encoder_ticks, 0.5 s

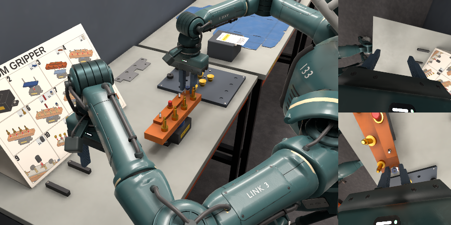R joints 96 31 -94 98 -85 88 162, 461 -107 89, 0 0 -100, 100 -9 0, 24. L joints 90 67 -71 102 93 -108 -56, 435 362 171, 1 1 -100, 100 -2 1, 76. Torso joints 256. Base. Camera 75 758 699, 37 -71 -60, -89 -46 0
3138,2406,975,3167,1076,3051,3887,24,3071,2811,1235,3205,3103,819,1408,76,256,0,0,2048

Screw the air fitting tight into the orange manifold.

3118,2410,1001,3170,1060,3067,3136,24,3071,2811,1235,3205,3103,819,1408,76,256,0,0,2048
